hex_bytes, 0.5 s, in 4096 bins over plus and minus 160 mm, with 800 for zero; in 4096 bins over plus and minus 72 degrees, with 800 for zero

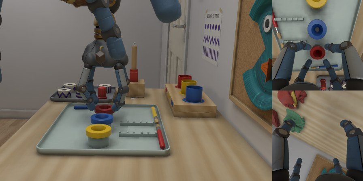R -71 26 297, 28 93 -24, 41 11 90, 195, tips 0 -110 179, 109 0 179, 0 109 179, -109 0 179. L -85 236 822, -1 100 0, -71 0 -71, 71, tips 0 46 178, 45 0 178, 0 -45 178, -44 0 178. Base. Camera 296, 1 24 97, 100 -2 0

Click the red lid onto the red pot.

8008008008008008000008008008008008008008008008008008008007F7805886800800800A6780080381582C8058218007C481E7C5800826800800800
